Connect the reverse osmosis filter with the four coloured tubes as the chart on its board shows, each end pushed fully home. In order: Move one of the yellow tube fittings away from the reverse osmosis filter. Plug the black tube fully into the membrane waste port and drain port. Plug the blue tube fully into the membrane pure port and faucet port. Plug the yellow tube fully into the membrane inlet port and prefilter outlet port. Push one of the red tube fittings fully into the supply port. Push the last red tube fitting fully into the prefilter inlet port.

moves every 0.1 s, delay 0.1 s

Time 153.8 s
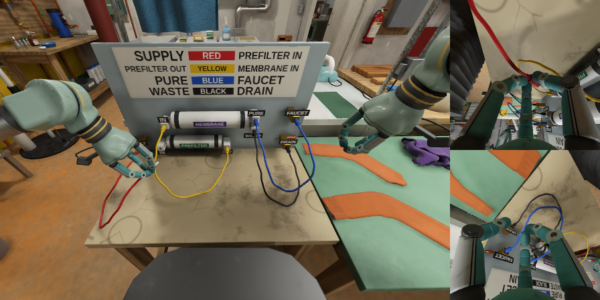C542 R581570332486595527403492479019t500465647i507504647m493504647e635544273 L443592334540591509432523569005t500522645i503499646m493500647e368551282 E500541

L465511528496476498500
L473514532496477498500
L482518535496477498500e504504509
L489520536496479498500
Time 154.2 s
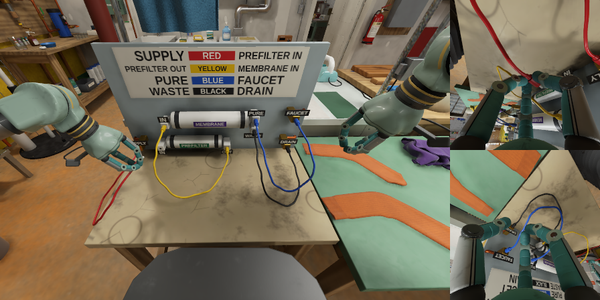C542 R581570332486595527403492479019t500465647i507504647m493504647e635544273 L433597344539591515416528547005t500522645i503499646m493500647e367553280 E500541

L497522537497481498500
L505525535497484498500
L511524532498488499500t500467479i461522454m543521451
L513521528499491499500t500470483i464520461m540520458
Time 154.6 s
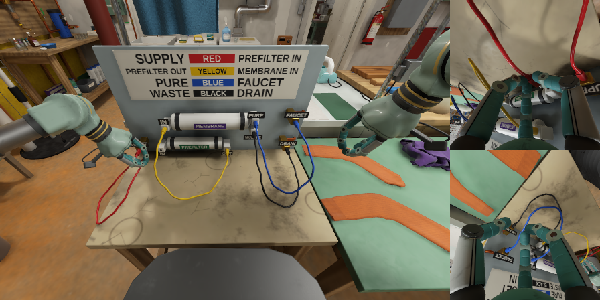C542 R581572332486595527403492479019t500465647i507504647m493504647e636545273 L433607357538591519410532528005t500522645i503499646m493500647e372557287 E500541

L513518523499493500500
L511514519499494500500t500471483
L509511514500496500500
L506507510500497500500
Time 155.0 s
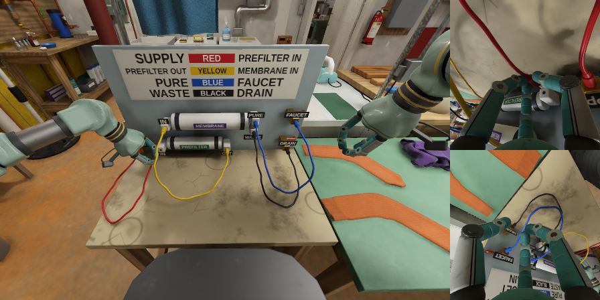C542 R581572332486595527403492479019t500465647i507504647m493504647e636545273 L437612364537591520408532521005t500522645i502499646m493500647e377560293 E500541

L504504505
L502500502
hold
hold
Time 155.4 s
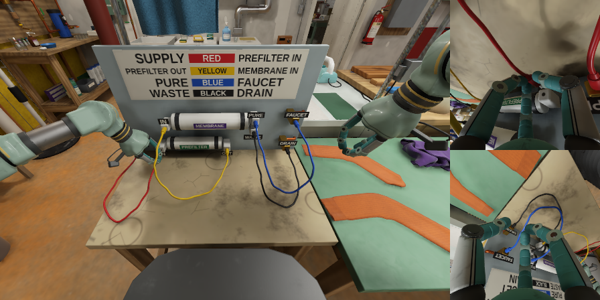C542 R581572332486595527403492479019t500465647i507504647m493504647e636545273 L438614366536591521408533520005t500522645i502499646m493500647e378561294 E500541

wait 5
L501496500502502500500
L503494502503503500500
L503494503503504500500
L503495504
L501497504501502500500
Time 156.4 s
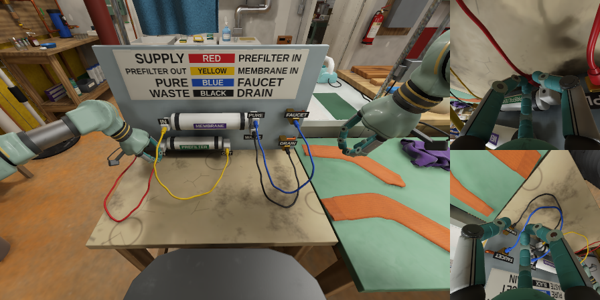C542 R581572332486595527403492479019t500465647i507504647m493504647e636545273 L439612367537590522408532524005t500522645i502499646m493500647e378561295 E500541

L501498505
L500498505
L500498505
L500498506
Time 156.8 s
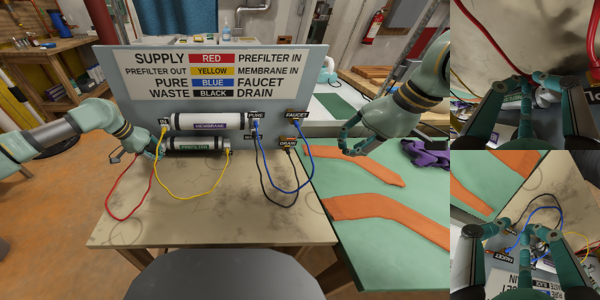C542 R581572332486595527403492479019t500465647i507504647m493504647e636545273 L439612368537590522409532525005t500522645i502499646m493500647e379561296 E500541

L500498507
L500499507
L500499507
L499499507t500469481i462521457m542521454
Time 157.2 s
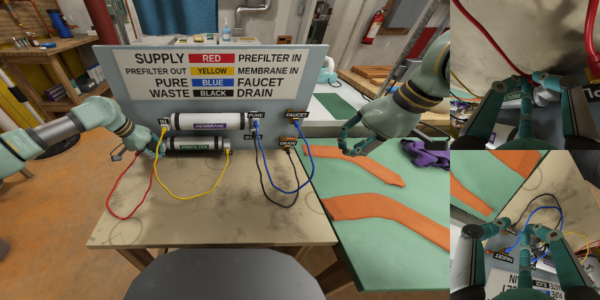C542 R581572332486595527403492479019t500465647i507504647m493504647e635545273 L440612371537590522409532525005t500522645i503499646m493500647e381561298 E500541

L499498508t500465477i460523450m544522447
L499499506t500462473i458524442m546523439
Lt500461471i457525438m547524435
Lt500461472i457525439
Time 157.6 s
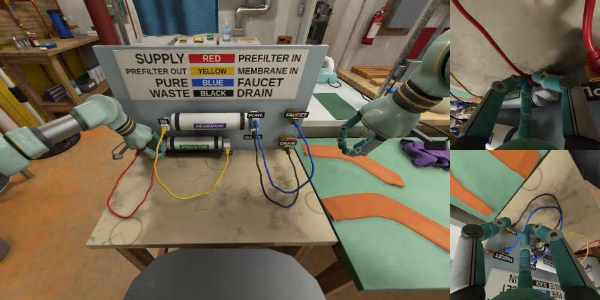C542 R581572333486595527403492479019t500465647i507504647m493504647e635545273 L440612373538590521409532525004t500521644i503498646m494499647e382561299 E500541

Lt500462473
Lt500464474
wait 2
L499499505
L499499507
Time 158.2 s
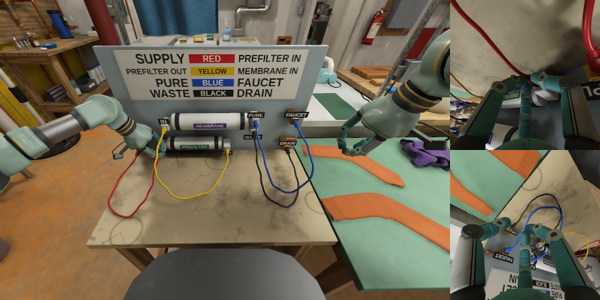C542 R581572333486595527403492479019t500465647i507504647m493504647e635545274 L440612373537590521409532525003t500519643i502498646m494499647e382561300 E500541

L499499508
L499499510i457526438
L499499511
L499499510
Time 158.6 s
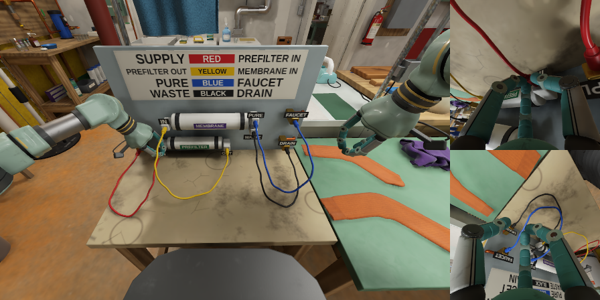C541 R581572333486595527403492479019t500465647i507504647m493504647e635545274 L439612375537590521409532525003t500519643i503497646m494498647e383561301 E500541

L500499509
L500499509
Lt500467476i456527437
hold
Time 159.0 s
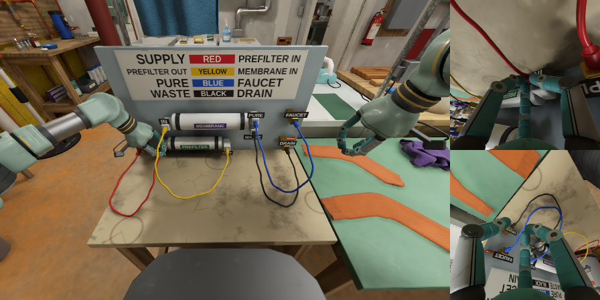C541 R581572333486595527403492479019t500465647i507504647m493504647e635545275 L439612376537591521408532524002t500517641i504496646m495498647e384561302 E500541

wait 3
L501500505
L501499502
L501499500
L501499497
L501499497
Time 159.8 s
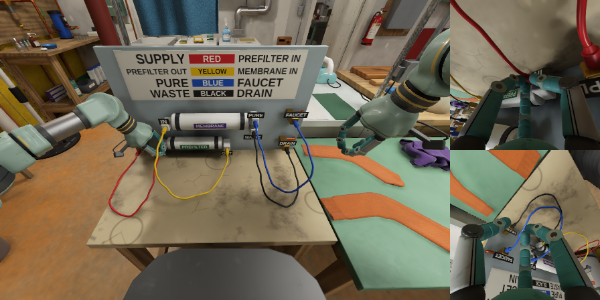C542 R581572333486595527403492479019t500465647i507504647m493504647e635545274 L439612375537590521408532524002t500517642i504497646m495498647e383561300 E500541

L501499496
hold
hold
hold
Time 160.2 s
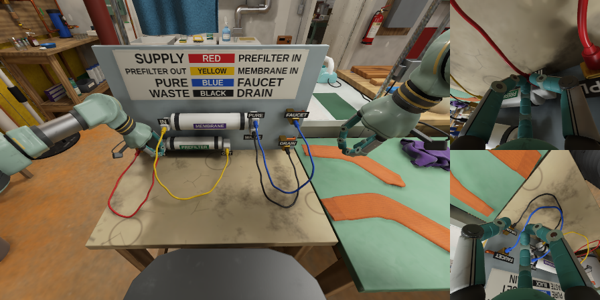C542 R581572332486595527403492479019t500465647i507504647m493504647e636545273 L439612373537590522408532525002t500517642i504497646m495499647e382561299 E500541

hold
Li457524439
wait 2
Lt500497496i478512481m526512478
Lt500525499i504497501m499496499
